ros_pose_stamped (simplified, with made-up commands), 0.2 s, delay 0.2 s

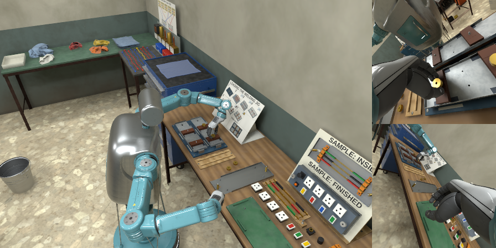R 391 -437 192, 15 21 -97, 55 79 26, 22, tips 15 29 124, 22 65 125, 4 65 125. L 534 241 65, 0 0 -100, 84 55 0, 30, tips 17 -24 125, 23 -69 125, 6 -68 125. Base. Camera 173 -1203 1198, 10 81 -57, 99 -15 -4
right_pose: {position: {x: 0.3914, y: -0.4366, z: 0.1920}, orientation: {x: 0.296, y: 0.946, z: 0.126, w: 0.041}}
right_gripper: {position: 0.0217}
right_thumb: {thumb_x: 0.0149, thumb_y: 0.0287, thumb_z: 0.1240}
right_index: {index_x: 0.0216, index_y: 0.0655, index_z: 0.1254}
right_middle: {middle_x: 0.0041, middle_y: 0.0652, middle_z: 0.1254}
left_pose: {position: {x: 0.5340, y: 0.2408, z: 0.0649}, orientation: {x: 0.476, y: 0.879, z: 0.000, w: 0.001}}
left_gripper: {position: 0.0300}
left_thumb: {thumb_x: 0.0167, thumb_y: -0.0238, thumb_z: 0.1245}
left_index: {index_x: 0.0230, index_y: -0.0691, index_z: 0.1254}
left_middle: {middle_x: 0.0062, middle_y: -0.0685, middle_z: 0.1247}
base: {forward: 0.0000, left: 0.0000, turn_left: 0.000}

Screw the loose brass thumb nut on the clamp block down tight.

right_pose: {position: {x: 0.3914, y: -0.4367, z: 0.1917}, orientation: {x: 0.296, y: 0.946, z: 0.125, w: 0.041}}
right_gripper: {position: 0.0221}
right_thumb: {thumb_x: 0.0147, thumb_y: 0.0287, thumb_z: 0.1240}
right_index: {index_x: 0.0215, index_y: 0.0655, index_z: 0.1254}
right_middle: {middle_x: 0.0040, middle_y: 0.0654, middle_z: 0.1254}
left_pose: {position: {x: 0.5338, y: 0.2402, z: 0.0663}, orientation: {x: 0.030, y: 1.000, z: -0.001, w: 0.001}}
left_gripper: {position: 0.0307}
left_thumb: {thumb_x: 0.0157, thumb_y: -0.0234, thumb_z: 0.1245}
left_index: {index_x: 0.0236, index_y: -0.0693, index_z: 0.1254}
left_middle: {middle_x: 0.0062, middle_y: -0.0693, middle_z: 0.1257}
base: {forward: 0.0001, left: -0.0001, turn_left: 0.000}
